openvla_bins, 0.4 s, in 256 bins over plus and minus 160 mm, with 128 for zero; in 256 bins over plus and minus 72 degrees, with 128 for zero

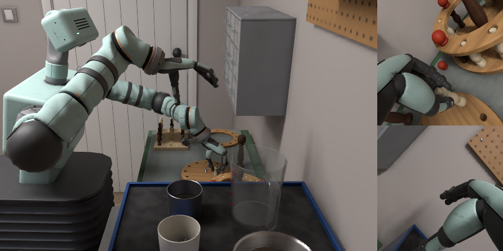R 16 -81 872, 43 80 43, 89 -46 -2, 81, tips 13 -10 103, 18 89 104, 3 90 105. L 96 150 1246, 0 92 39, -98 -8 18, 9, tips 12 -28 104, 20 -49 105, 5 -50 105. Base. Camera 710, 0 -92 -39

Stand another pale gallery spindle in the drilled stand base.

128 128 128 128 128 128 255 128 128 128 128 128 128 128 128 128 129 129 128 128 128 128 46 128 133 129 128 124 129 128 125 128 128 128 128
